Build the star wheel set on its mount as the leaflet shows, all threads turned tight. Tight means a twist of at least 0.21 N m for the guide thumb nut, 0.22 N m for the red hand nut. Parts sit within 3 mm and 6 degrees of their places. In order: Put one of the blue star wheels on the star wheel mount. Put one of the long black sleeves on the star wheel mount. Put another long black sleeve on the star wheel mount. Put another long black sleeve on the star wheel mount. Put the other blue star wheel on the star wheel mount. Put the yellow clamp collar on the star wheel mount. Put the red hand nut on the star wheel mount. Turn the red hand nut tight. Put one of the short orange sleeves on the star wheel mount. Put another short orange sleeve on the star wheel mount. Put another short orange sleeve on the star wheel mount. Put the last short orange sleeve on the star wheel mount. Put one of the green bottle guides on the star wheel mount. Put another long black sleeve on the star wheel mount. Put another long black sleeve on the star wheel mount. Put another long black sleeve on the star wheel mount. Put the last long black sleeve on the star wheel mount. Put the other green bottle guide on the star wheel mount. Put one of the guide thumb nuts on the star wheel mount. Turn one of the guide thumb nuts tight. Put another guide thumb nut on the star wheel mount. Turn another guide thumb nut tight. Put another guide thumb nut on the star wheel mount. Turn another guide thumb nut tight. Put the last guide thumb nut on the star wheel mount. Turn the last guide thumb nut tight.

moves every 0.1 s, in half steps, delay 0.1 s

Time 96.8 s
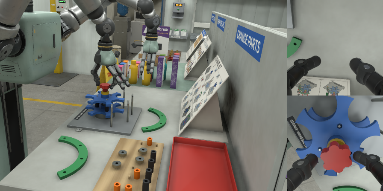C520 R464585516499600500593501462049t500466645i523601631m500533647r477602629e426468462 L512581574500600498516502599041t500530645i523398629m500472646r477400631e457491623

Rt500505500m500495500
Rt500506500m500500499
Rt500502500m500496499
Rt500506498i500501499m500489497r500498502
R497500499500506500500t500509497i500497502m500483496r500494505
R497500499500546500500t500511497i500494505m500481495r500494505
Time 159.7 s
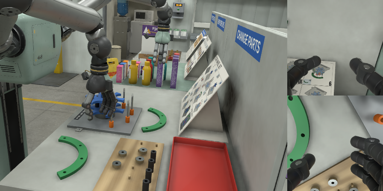C520 R465596461499600501567500575049t500463645i523530647m500530647r477530647e422500405 L527571587500600498516502599041t500530645i523398629m500472646r477400631e458488617

R460548454497528499500i500499500m500499500r500499500
R463548471498522501500t500505500
R471540487498518501500t500501500
R476532499500514500500t500504499i500498499m500498499r500499499
R485518502500508500500t500502500i500501500m500501500r500501500
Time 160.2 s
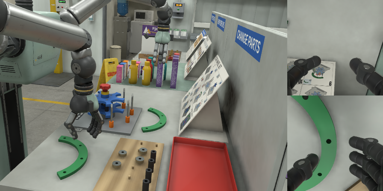C520 R456609450499600501582501557043t500467645i523528647m500528647r477528647e414510395 L527571587500600499516501599041t500530645i523398629m500472646r477400631e458488617

Ri500501500m500501500r500501500
hold
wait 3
R499498503
hold
hold
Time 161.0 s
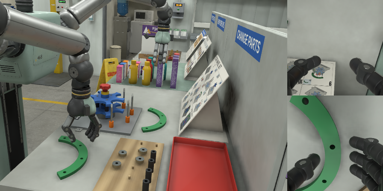C520 R454612450499600501584501554041t500469645i523528647m500528647r477528647e414512395 L527571587500600499516501599041t500530645i523398629m500472646r477400631e458488617

hold
R495516496499498498500
R491532494t500501500i500498500m500498500r500498500
R492534495500498500500t500505500i500495500m500495500r500495500
R497528499t500508500i500492500m500491500r500492500
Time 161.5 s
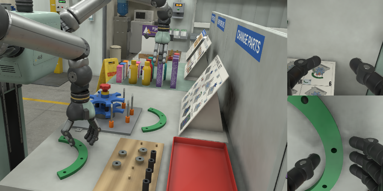C520 R453616449499600500584501555040t500470645i523527647m500528647r477527647e414514394 L527571587500600499516501599041t500530645i523398629m500472646r477400631e458488617

R498516501t500511500i500495500m500495500r500495500
R498506501t500504500i500495500m500495500r500495500
Rt500499500i500495500m500495500r500495500
Rt500503499i500499499m500498499r500499499
Rt500510497i500497499m500496499r500497499
